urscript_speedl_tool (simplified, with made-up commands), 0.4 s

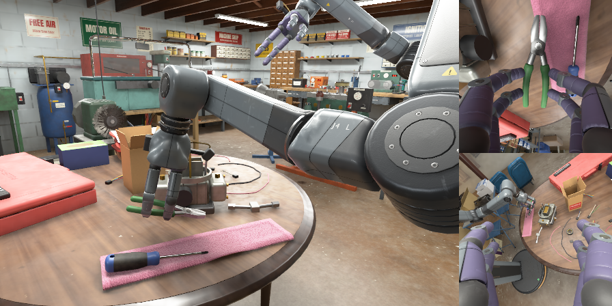R 159 -89 1045, -51 59 -62, -48 40 78, 151, tips 22 -87 176, 22 87 176, -22 87 176, -22 -87 176. L -153 288 606, -24 97 9, 12 12 -99, 41, tips 22 32 174, 22 -28 173, -22 -33 174, -22 34 174. Camera 385, 0 27 96, 100 -2 0

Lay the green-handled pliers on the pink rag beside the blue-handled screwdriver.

right: speedl(in_tool([0.000, 0.000, 0.000, 0.00, 0.00, 0.00]), a=5)
right: rq_move(0)
right: set_thumb([0.000, 0.000, 0.000])
right: set_index([0.000, 0.000, 0.000])
right: set_middle([0.000, 0.000, 0.000])
right: set_ring([0.000, 0.000, 0.000])
left: speedl(in_tool([0.126, 0.028, -0.008, -0.14, 0.18, -0.65]), a=5)
left: rq_move(212)
left: set_thumb([0.000, 0.000, 0.000])
left: set_index([0.000, 0.000, 0.000])
left: set_middle([0.000, 0.000, 0.000])
left: set_ring([0.000, 0.000, 0.000])
